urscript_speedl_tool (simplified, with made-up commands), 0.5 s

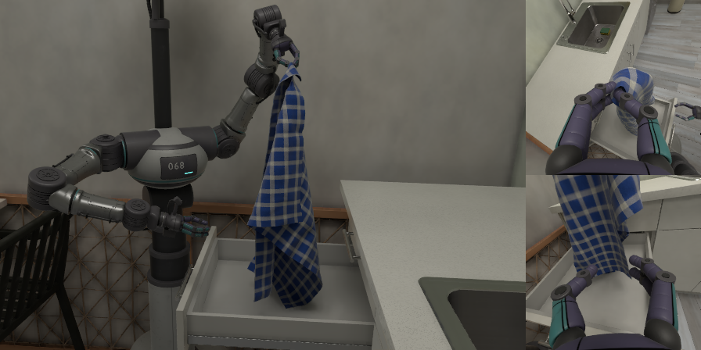R -137 481 1118, 95 24 18, 17 7 -98, 33, tips 0 -23 96, 8 22 97, -8 22 97. L 76 77 1198, 37 64 -68, -93 28 -25, 0, tips 0 5 96, 8 -2 97, -8 -2 97. Camera 1382, 1 29 96, 100 -2 0

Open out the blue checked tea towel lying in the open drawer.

right: speedl(in_tool([0.000, 0.000, 0.000, 0.00, 0.00, 0.00]), a=5)
right: rq_move(151)
right: set_thumb([0.000, 0.000, 0.000])
right: set_index([0.000, 0.000, 0.000])
right: set_middle([0.000, 0.000, 0.000])
left: speedl(in_tool([-0.002, 0.003, 0.001, 0.06, -0.08, -0.49]), a=5)
left: rq_move(255)
left: set_thumb([0.000, 0.000, 0.000])
left: set_index([0.000, 0.000, 0.000])
left: set_middle([0.000, 0.000, 0.000])
